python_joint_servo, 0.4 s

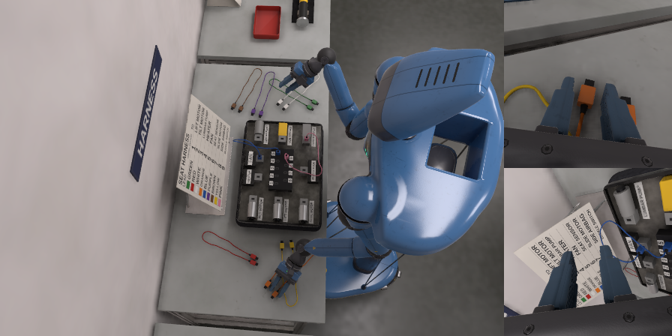R joints 37 7 129 45 -107 -106, 481 -332 351, 63 38 -68, -76 8 -65, 28. L joints 12 -28 90 -71 -53 -77, 258 427 28, 24 83 -50, 96 -28 0, 33. Torso joints 845. Base. Camera 172 714 1986, 18 -36 -91, -94 -34 -4
right.servo_j([0.653, 0.119, 2.247, 0.791, -1.876, -1.847])
right.gripper.move(0.028)
left.servo_j([0.214, -0.489, 1.577, -1.247, -0.926, -1.339])
left.gripper.move(0.033)
torso.move(0.845)
base.move(0.000, 0.000, 0.000)

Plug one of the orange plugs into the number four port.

left.servo_j([0.222, -0.474, 1.539, -1.266, -0.912, -1.315])
left.gripper.move(0.000)
